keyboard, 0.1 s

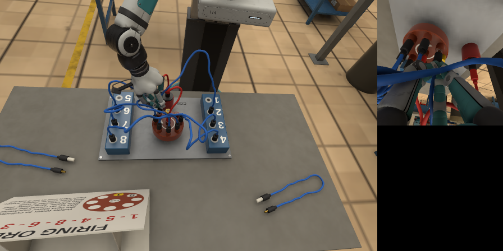R -39 583 467, 35 94 -1, 53 -18 83, 2, tips 0 -12 148, 6 -3 150, 6 8 152, -4 4 150, -17 -8 147. Base. Camera 1537, 10 84 54, 99 -12 0

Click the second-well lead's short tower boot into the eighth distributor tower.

> f2 x2
